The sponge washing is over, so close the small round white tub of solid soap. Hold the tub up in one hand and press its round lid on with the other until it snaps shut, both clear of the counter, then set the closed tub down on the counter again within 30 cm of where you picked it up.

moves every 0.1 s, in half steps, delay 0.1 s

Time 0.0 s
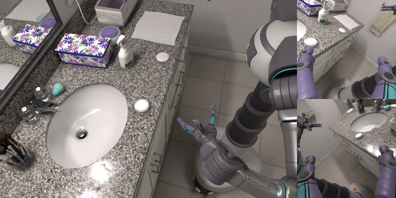C556 R559625448436528428440540569083t500450596i508549597m492549597e637633469 L525636328485533593591468525083t500550596i508451597m492451597e581644276

hold
R498502493 L494506499497494495500t500496500i500504500m500504500
R492504483500498500500 L485514494490486489500t500495502i500504502m500504502
R480510466500494500500 L468530486479472478500t500482504i500513503m500513503
R468518447502490499500 L452550476467454467500t500499500i500502500m500502500
R458524430502488499500 L441562463459440465500t500494501i500504501m500504501
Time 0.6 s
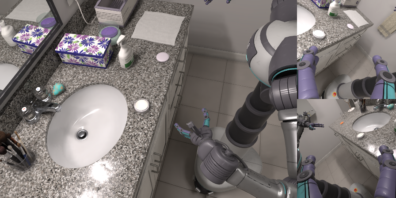C556 R556627443438528426438540567083t500450596i508549597m492549597e636631470 L520641326476545586582462542070t500540599i508458599m492458599e580641275

R451526416502488499500 L437566453454432468500t500482500i500514501m500514501
R446528410502488499500 L434556450458430479500t500503499i500497499m500497499
R444530410504490499500 L435544455463432493500t500493500i500506500m500506500
R441534413508494500500 L436528461471440507500t500514496i500491497m500491497
R437536416513500499500 L437514470477448517500
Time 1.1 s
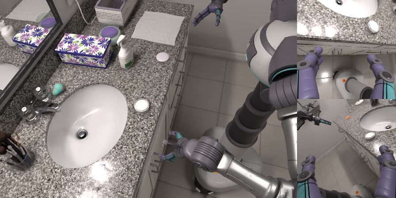C556 R542634420447532421432539562083t500450596i508549597m492549597e618615478 L503656314448575540533474591060t500534599i508463599m492463599e575630272

R432538417516508500500 L439502481483456525500t500510497
R432538419518514501500 L442494494490466532500t500504499i500496499m500496499
R428538424522522501500 L448488503493476535500
R425538430529528501500 L456486512495484536500
R422540431531532501500 L460484519497490536500
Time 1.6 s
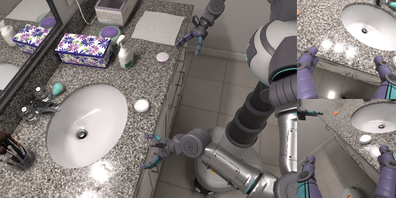C556 R524645400439545435440527575083t500450596i508549597m492549597e582599469 L487655311422561512507490599078t500545596i508456597m492456597e566624273

R420542434532536502500 L465482526498494539500
R419542438530534503500 L471480532500500539500
R422542441528532503500 L477476535500504539500
R430538449520524501500 L483472541501506544500
R439534464512512501500 L488466547504508549500
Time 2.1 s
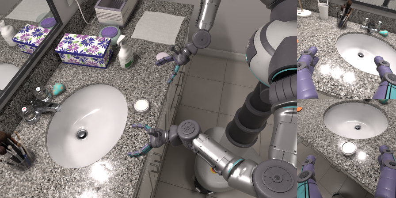C556 R502656384423557470465503594083t500450596i508549597m492549597e557590431 L479650319405531510508493599078t500545596i508456597m492456597e556617276

R454526478 L497460555510514550500
R472516489 L506456565514522551500
R485508494 L523456574520530552500
R494504499500500500500 L538452580528538554500
L555450578534544554500
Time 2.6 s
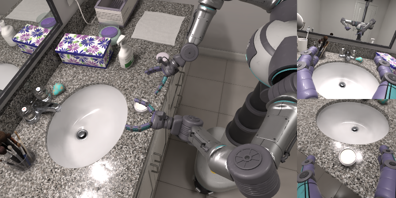C556 R493662380422557474468500595083t500450596i508549597m492549597e553596419 L481639336406483529531489595078t500545596i508456597m492456597e545614283

L571448571540550555500
L588450561544556554500
L601454550548562553500
L610460532551566550500
L614466512552566548500e482524524
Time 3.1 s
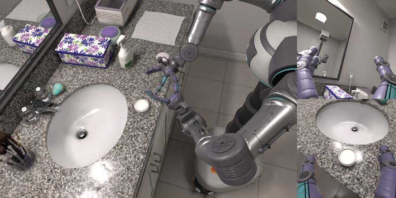C556 R493662380422557474468500595083t500450596i508549597m492549597e553596419 L503625352448429548578484560078t500545596i508456597m492456597e536618291

L604474495547558543500e493532513
L584484484541546535500e501536504
L558492482531530526500e504528499
L533494484518516517500e504518501
L515496489510508511500e502508500
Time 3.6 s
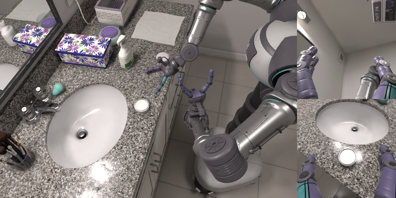C556 R493662380422557474468500595083t500450596i508549597m492549597e553596419 L526620350492405530598498519078t500545596i508456597m492456597e534625294

Le502506499
L502500500500500500500
hold
hold
R502504500 L500504500
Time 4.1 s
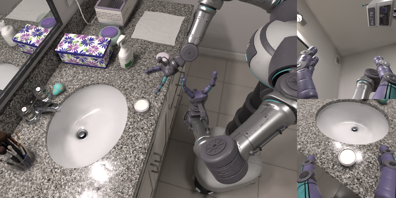C556 R493662380422557474468500595083t500450596i508549597m492549597e553596419 L527620349495404527599500516078t500545596i508456597m492456597e535627294

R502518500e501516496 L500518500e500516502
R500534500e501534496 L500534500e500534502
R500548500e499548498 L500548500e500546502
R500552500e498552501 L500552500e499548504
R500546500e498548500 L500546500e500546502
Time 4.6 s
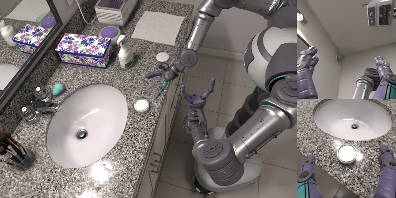C556 R493668380422557474468500595083t500450596i508549597m492549597e553603418 L527627349495404527599500516078t500545596i508456597m492456597e535633294

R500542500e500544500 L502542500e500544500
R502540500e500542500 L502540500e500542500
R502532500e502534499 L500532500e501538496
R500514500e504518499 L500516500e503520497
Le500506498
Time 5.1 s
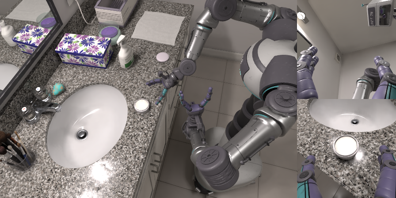C556 R493680380422557474468500595083t500450596i508549597m492549597e553614418 L527638349495404527599500517078t500545596i508456597m492456597e535644294

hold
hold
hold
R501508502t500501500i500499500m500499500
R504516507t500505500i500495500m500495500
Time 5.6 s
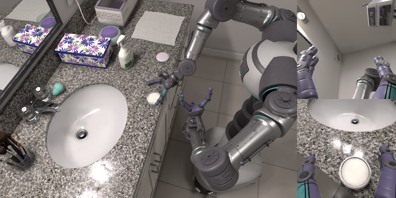C556 R493680380422557474468500595083t500450596i508549597m492549597e553615418 L527638349495404527599500517078t500545596i508456597m492456597e535645294

R506526516
R508536518t500505500i500496500m500496500
R507540514500502500500t500504500i500496500m500496500
R504538509t500504500i500496500m500496500
R501530504t500507502i500494501m500494501
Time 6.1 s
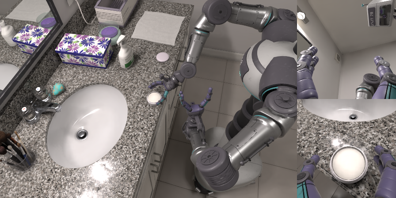C556 R495689383422557475469500595073t500457596i508542597m492542597e551621422 L527638349495404527599500517078t500545596i508456597m492456597e535645294

R500524500t500499500i500500499m500500499
R500516500t500501500i500499500m500499500
R500510500t500512501i500490501m500490501
R500504500t500499499i500501500m500501500
Rt500497499
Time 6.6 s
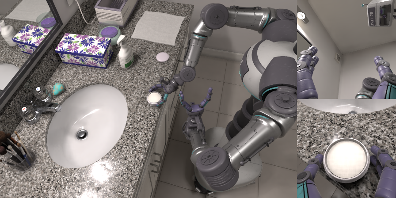C556 R495694384422557475469500595059t500465598i508535598m492536598e550626422 L527638349495404527599500517078t500545596i508456597m492456597e535645294

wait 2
Rt500502499i500500499m500500499
Rt500506500i500496500m500496500
Rt500506500
Ri500495500m500495500
Rt500501500i500495500m500495500
Ri500496500m500496500
Rt500501500i500495500m500500499
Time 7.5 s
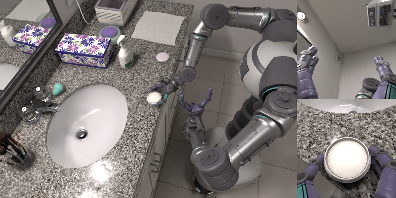C556 R495694383422557475469500595058t500465596i508534597m492535597e550626422 L527638349495404527599500517078t500545596i508456597m492456597e535645294

Rt500498500i500495500m500501500
hold
Rt500504500i500498500m500496500
Rt500510500i500495500m500492500
Rt500511500i500494500m500492500
Rt500510500i500491500m500492500
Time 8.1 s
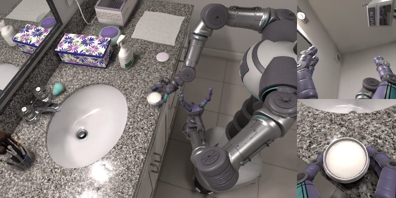C556 R495694383422557475469500595056t500465596i508531597m492533597e550626422 L527638349495404527599500517078t500545596i508456597m492456597e535645294

Rm500491500
hold
Rm500492500
hold
R502498500
R502490500
R500476500
R500452500498500500500
R500430498
R500410498498500500500
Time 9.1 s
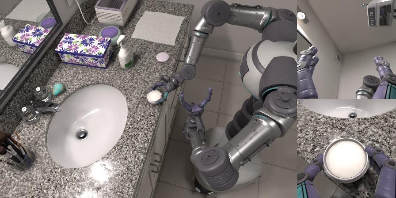C556 R495688384422557475469500595055t500465596i508530597m492532597e551621423 L527638349495404527599500517078t500545596i508456597m492456597e535645294

R502400500498502500500 L500500502
R502396500 L500502510
R504396501496502499500 L499504520e492512515
R509396504494502499500 L494508540e489528526
R518398511494502499500 L490514557e484538539
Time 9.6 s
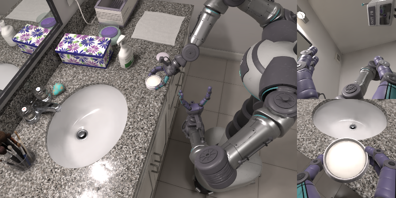C556 R495663384422557474470503596055t500465596i508530597m492532597e560601421 L527639351495404527599500517078t500545596i508456597m492456597e534646296

R534408519490506498500 L488518573e477538560
R551420527484508496500 L487520583
R567440535481510495500 L486522589
R577462540479510495500 L486522589
R571484536481510495500 L487520585
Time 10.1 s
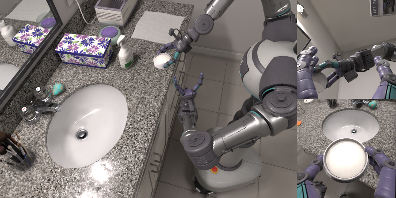C556 R506640389422556473476514596055t500465596i508530597m492532597e579584425 L523644370495404527599500516078t500545596i508456597m492456597e528655312

R559498529484508496500 L488520581
R540502520488506497500 L489518569
R525500515492504498500 L490514555
L495508538
R504500501 L496506524
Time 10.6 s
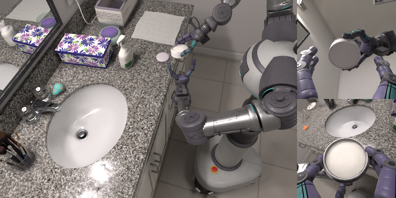C556 R519639396422555470483528595055t500465596i508530597m492532597e588583438 L520649390495404527599500517078t500545596i508456597m492456597e527660332

hold
L500500502
R500500500
hold
Lt500497500i500501500m500501500
L501494502
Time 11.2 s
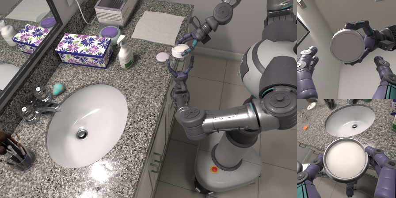C556 R520639397422555470484528595055t500465596i508530597m492532597e589583438 L519650393495404527599500517078t500545596i508456597m492456597e528661335

L501488504t500489502i500508502m500508502e499500498
L500480506t500500499i500501500m500501500e499498496
L500474506500500498500t500499500i500501500m500501500e497492497
L501472504t500488501i500510501m500510501
L501476504t500502499i500499499m500499499
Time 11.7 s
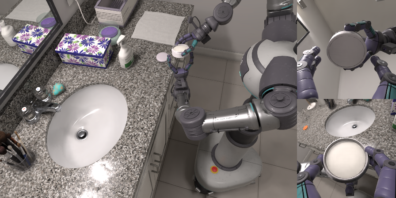C556 R520639397422555470484528595055t500465596i508530597m492532597e588583438 L520645395494404527599499516069t500540596i508459598m492459598e527660334

L501482504502498500500t500499500i500501500m500501500
L499490504t500507499i500496499m500496499
L500496502500500498500t500504499i500498499m500498499
Lt500503499
hold
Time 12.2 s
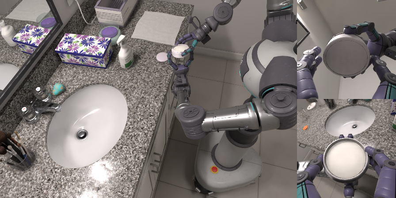C556 R520639397422555470484528595055t500465596i508530597m492532597e588583438 L519642395493404526599498517069t500541596i508460597m492460597e526658335

hold
Lt500495500i500503500m500503500
Lt500493500i500505500m500505500
Li500505500m500505500
Lt500497500i500505500m500505500
Li500505500m500505500
Lt500504500i500505500m500505500
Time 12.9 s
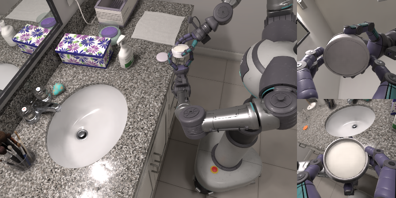C556 R520639397422555470484528595055t500465596i508530597m492532597e588583438 L519642395493404526599498517059t500535596i508465597m492466597e526658335

Li500501500m500505500
Lt500493500i500506500m500506500
Lt500477498i500517499m500516499
Lt500465492i500527495m500526495
Lt500464490i500529494m500529494
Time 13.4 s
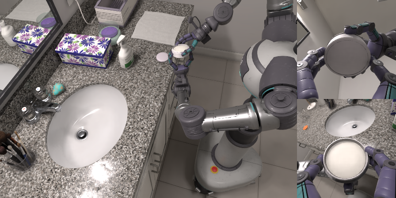C556 R520639397422555470484528595055t500465596i508530597m492532597e589583438 L519642395493404526599498517054t500534596i508468597m492469597e526658335

Lt500463488i500531492m500531492
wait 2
Rt500505500i500497500m500496500
Rt500501500i500500501m500500501
Rt500499500i500501500m500501500
Rm500501500
Rt500499500i500501500m500501500
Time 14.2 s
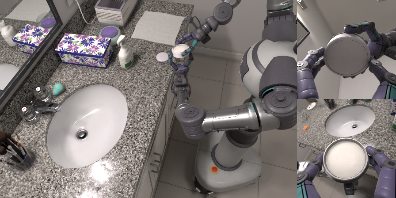C556 R520639397422555470484528595058t500463596i508531597m492533597e589583438 L519642395493404526599498517053t500533596i508469597m492469597e526658335

Rt500499500i500502500m500501500
Rt500495500i500505500m500505500
Rt500495500i500508500m500506500
Rt500497500
Ri500505499
hold
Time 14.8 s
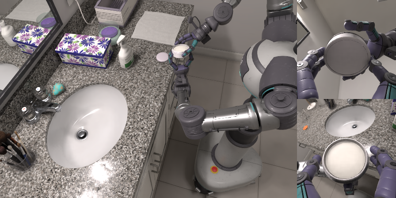C556 R520639397422555470484528595068t500458596i508538598m492539597e588583438 L519642395493404526599498517053t500533596i508469597m492469597e526658335

hold
R501494502
R501486504
R502476507
R504468509
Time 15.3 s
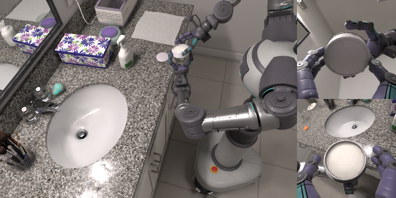C556 R520637397422555470484528595070t500459596i508540597m492540597e590582438 L519642395493404526599498517053t500533596i508469597m492469597e526658335

R505466514502502500500
R503464513e534488486
R499468527504504501500e526500513
R494476558510508502500e519508538
R490492582518512502500e509518554
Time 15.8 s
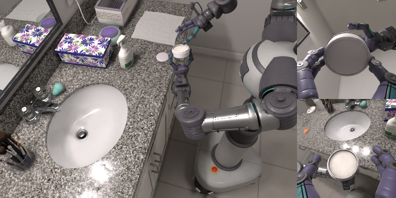C556 R520628403421555474486525596070t500459596i508540597m492540597e598579435 L519642395493404526599498517053t500533596i508469597m492469597e526658335

R486518587522514501500e491532568
R483542582522516501500e476544570
R481560576520516503500
R484572564517514504500
R489582553516510504500
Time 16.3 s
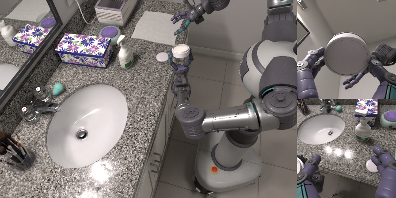C556 R516638425418556495498507600070t500459596i508540597m492540597e595588452 L519642395493404526599498517053t500533596i508469597m492469597e526658335

R491588545514510503500
R490590539512510503500
R491592535510508502500
R492594533510506500500
R492592533510506500500
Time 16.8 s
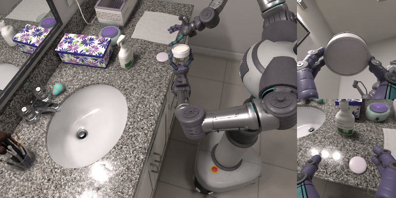C556 R513661436416554508507496600070t500459596i508540597m492540597e584604462 L519642395493404526599498517053t500533596i508469597m492469597e526658335

R494590532
R495584528504502501500
R499572522
R498554516502502500500
R500534510
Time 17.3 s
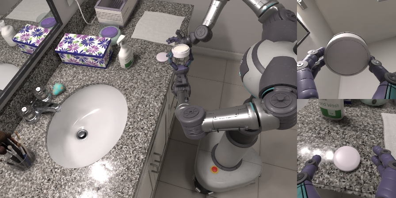C556 R512683443416553512509492599070t500459596i508540597m492540597e577621466 L519642395493404526599498517053t500533596i508469597m492469597e526658335

R499518506
R500508502
hold
hold
hold
R498504500t500498500i500502500m500503500
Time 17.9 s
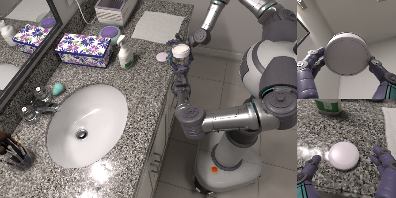C556 R512687444416553513510491599070t500459596i508540597m492540597e576625467 L519642395493404526599498517053t500533596i508469597m492469597e526658335

R492510500
R486518499t500499500m500502500
R484522498
R484524498
R485522500
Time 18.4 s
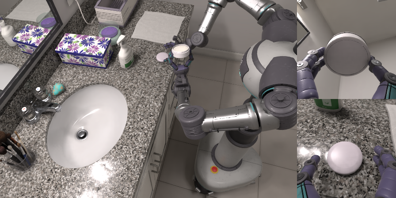C556 R509691444416553513510491599074t500457596i508542597m492542597e573627465 L519642395493404526599498517053t500533596i508469597m492469597e526658335

R488518499
R490514500
R492508500
R496504499
hold
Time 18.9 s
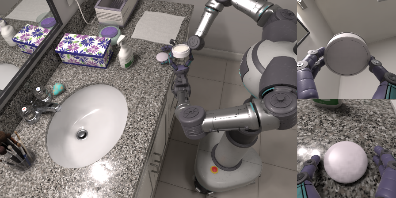C556 R506695444416553513510491599074t500457596i508542597m492542597e570631463 L519642395493404526599498517053t500533596i508469597m492469597e526658335

R500500500
hold
R500500500
Rt500503500i500498500m500499500
Rt500506500i500494500m500496500
hold
Ri500494500m500496500
Ri500494500m500496500
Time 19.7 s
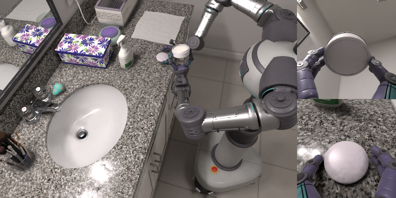C556 R506695444416553513510491599065t500461596i508537597m492539597e570631463 L519642395493404526599498517053t500533596i508469597m492469597e526658335

Rt500502500i500494500m500496500
Rt500503500i500494500m500496500
Rt500503500i500494500m500496500
Rt500504500i500495500m500496500
Rt500499500i500495500m500500499
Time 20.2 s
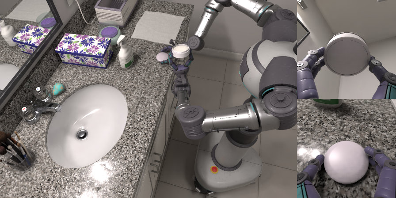C556 R506695444416553513510491599056t500464596i508529597m492535597e570631463 L519642395493404526599498517053t500533596i508469597m492469597e526658335

Ri500495500
Ri500495500
Ri500495500
Ri500495500m500500501
Ri500495500
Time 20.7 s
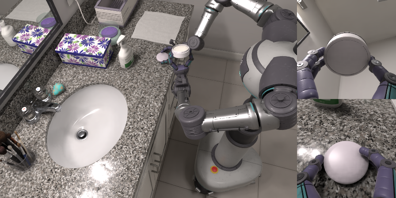C556 R506695444416553513510491599054t500463596i508522597m492535596e570631463 L519642395493404526599498517053t500533596i508469597m492469597e526658335

Ri500495500
Ri500495500
Ri500495500
Ri500495500
Ri500495500
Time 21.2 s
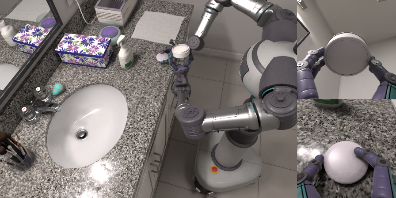C556 R506695444416553513510491599051t500463596i508515597m492535597e570631463 L519642395493404526599498517053t500533596i508469597m492469597e526658335

Ri500495500
Ri500495500
Ri500495500
Ri500495500
Ri500495500
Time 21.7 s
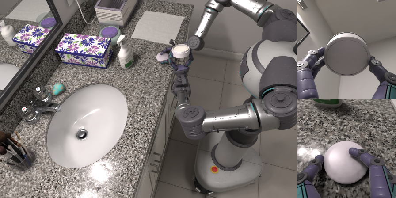C556 R506695444416553513510491599047t500463596i508508597m492535597e570631463 L519642395493404526599498517053t500533596i508469597m492469597e526658335

Ri500495500
Rt500506500i500499500m500499500
Rt500513500i500496498m500494500
Rt500520498i500492495m500488500
Rt500521497i500488493m500483499
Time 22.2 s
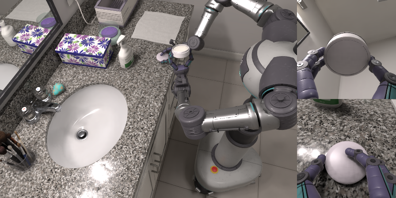C556 R506695444416553513510491599041t500467596i508503596m492535597e570631463 L519642395493404526599498517053t500533596i508469597m492469597e526658335

Rt500516498i500493496m500483499
Rt500510499i500498499
Rt500505500i500504503m500486500
hold
hold
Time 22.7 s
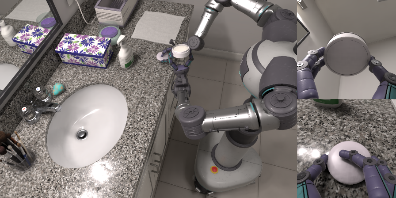C556 R506695444416553513510491599036t500469596i508497593m492537596e570631463 L519642395493404526599498517053t500533596i508469597m492469597e526658335

R500490500t500508499i500501500m500486500
R500480500t500510499i500499499m500484500
R500464500500498500500t500508500i500501501m500486501
R500446500i500501501
R500424498498498500500t500507500i500502501m500487500
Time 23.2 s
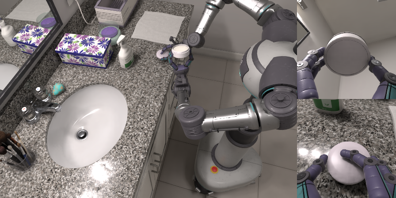C556 R505690444416553512509491599037t500469596i508498594m492537597e571628464 L519642395493404526599498517053t500533596i508469597m492469597e526658335

R503410497498498500500
R504402491496496501500
R507400481494494500500
R510400469492490498500
R512404460492488498500
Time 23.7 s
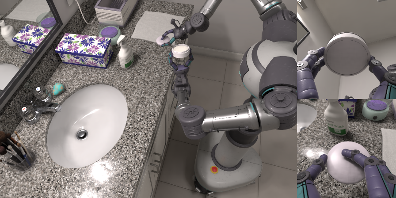C556 R507665441416554507505495600038t500469596i508499594m492536596e579610463 L519642395493404526599498517053t500533596i508469597m492469597e526658335

R515406450490488500500
R518408445488486499500
R519412439488486499500
R520416435488484499500
R520422427486484499500
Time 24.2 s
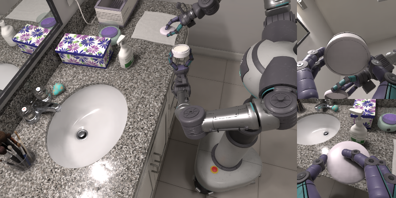C556 R511641427417555492493505600038t500469596i508499594m492536596e589591453 L519642395493404526599498517053t500533596i508469597m492469597e526658335

R521430425486484499500
R519450431488486499500
R518466438490490500500
R516476444492492498500e511490482
R516494444494492499500e490510522
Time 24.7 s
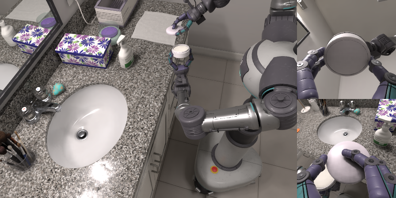C556 R516627409419554476482516597038t500469596i508499594m492536596e597580436 L519642395493404526599498517053t500533596i508469597m492469597e526658335

R516514446494492499500
R513524458
R510526469
R507520481
R502514490
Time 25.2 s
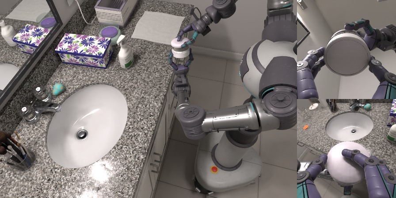C556 R519631397421554471478519596038t500469596i508499594m492536596e592584443 L519642395493404526599498517053t500533596i508469597m492469597e526658335

R501506496
hold
Rt500510499i500498499m500485500
Rt500512499i500497499m500484500
R500500500t500513499m500483500
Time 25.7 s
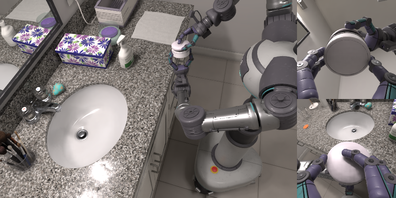C556 R519632397421553471478519596037t500469596i508499594m492536596e590585443 L519642395493404526599498517053t500533596i508469597m492469597e526658335

R502504500501502504500
R502508500500502508500m500482500
R502512499500502508500
R500512498498504508500
R501512496499502506500t500509499i500501500m500484500
